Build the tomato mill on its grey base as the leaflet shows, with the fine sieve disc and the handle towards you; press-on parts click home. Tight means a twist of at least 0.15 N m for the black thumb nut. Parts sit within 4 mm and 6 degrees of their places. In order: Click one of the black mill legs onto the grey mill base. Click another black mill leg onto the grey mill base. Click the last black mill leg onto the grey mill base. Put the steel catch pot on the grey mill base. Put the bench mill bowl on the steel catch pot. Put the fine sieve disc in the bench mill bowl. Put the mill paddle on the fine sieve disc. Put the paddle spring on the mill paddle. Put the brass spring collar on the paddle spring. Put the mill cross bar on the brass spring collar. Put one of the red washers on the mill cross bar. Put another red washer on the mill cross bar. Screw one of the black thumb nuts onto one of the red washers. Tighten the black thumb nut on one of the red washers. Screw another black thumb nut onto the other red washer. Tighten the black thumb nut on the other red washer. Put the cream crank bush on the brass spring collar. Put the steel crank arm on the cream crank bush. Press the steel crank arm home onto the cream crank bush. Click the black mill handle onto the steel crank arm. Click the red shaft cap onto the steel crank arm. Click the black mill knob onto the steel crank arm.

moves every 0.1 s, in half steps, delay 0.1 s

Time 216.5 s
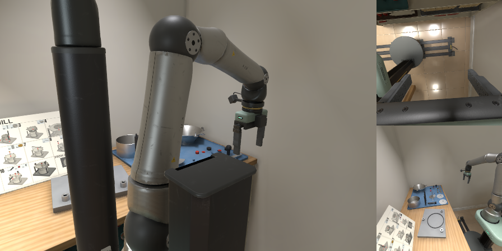C517 R551579447500600500576500565110e494498381

hold
R500496500
R500482500e500482500
R500466500e500464500
R500456500e500456500
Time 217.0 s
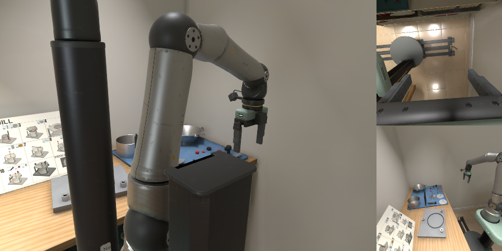C517 R551575447500600500576500565110e494494381

R500450500e499458498
R500450500e499460498
R500460500e500462500
R500464500e500462500
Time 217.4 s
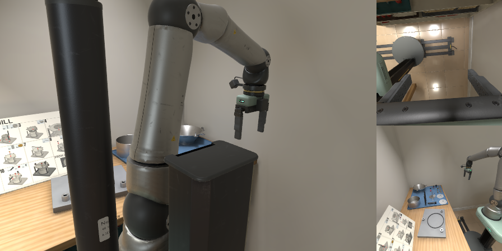C517 R551565447500600500576500565110e494485380

R500462500e500460500
R500464500e501460502
R500474500e502462503
Re501478502
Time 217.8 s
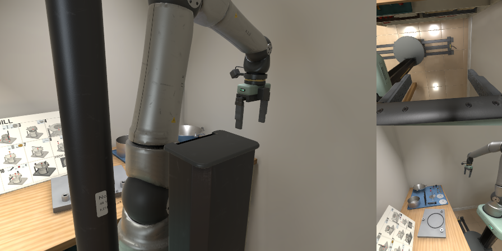C517 R551557447500600500576500565110e494476381

hold
hold
hold
hold
B500499500
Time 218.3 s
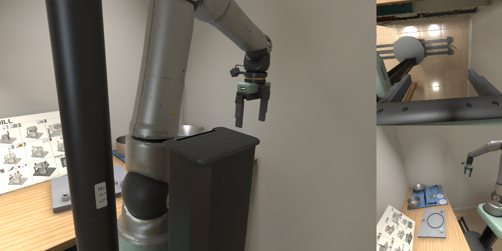C517 R551557447500600500576500565110e494475381

B500492500
B500480500
B500465500
B500453500
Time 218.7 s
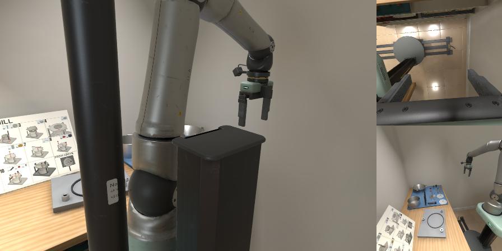C517 R557557452500600500576500565110e500475386

B500446500
B500443500
B500444501
B500448501
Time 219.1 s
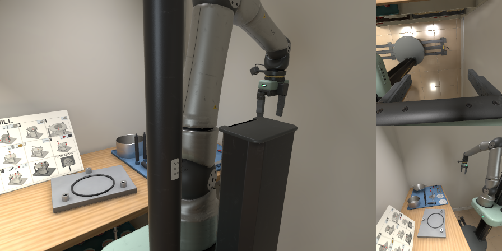C517 R577557469500600500576500565110e519475402

B500456500
B500468500
B500482500
hold
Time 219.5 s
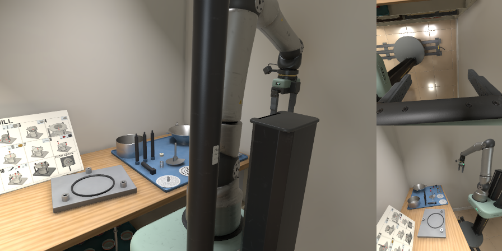C517 R588557479500600500576500565110e531475412

hold
hold
hold
hold
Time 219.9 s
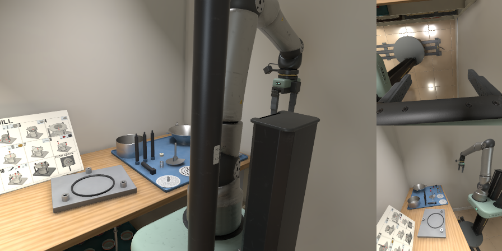C517 R588557478500600500576500565110e530475412

hold
R480506509500496500460
R455512518500490500460
R431516528500486500460
R416520534500484500462
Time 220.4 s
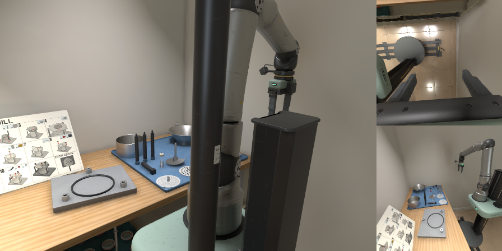C517 R581559481500600500573500569065e528475411

R407522539500482500500
R405524540500480500500
R404524538500480500500
R404524538501480502500
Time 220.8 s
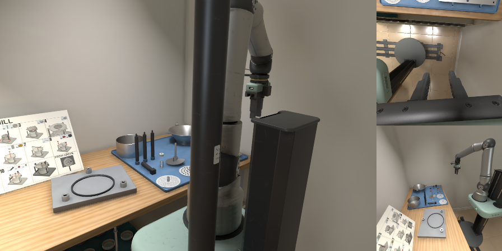C517 R560564490500600500562500579036e525475412

R404524538501480502500
R405524540500482500500
R405524540500482500500
R405524540501480502500
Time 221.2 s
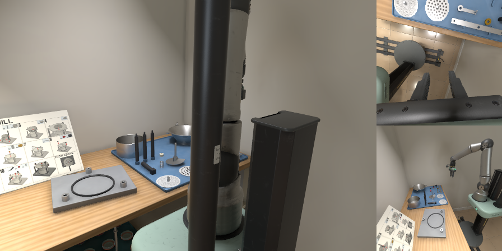C517 R539569499500600500550500587036e523476417

R404524538501480502500
R404524538500480500500
R405522540500480500500
R405524540500482500500
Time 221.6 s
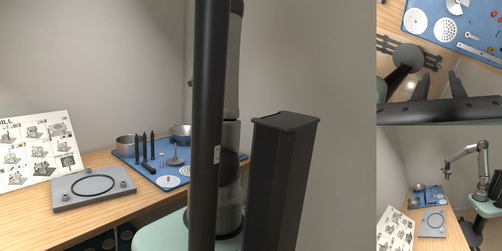C517 R517575507500600500535500594036e520478427

R405524540501482502500
R405524540501480502500
R404522538500480500500
R404524538500482500500
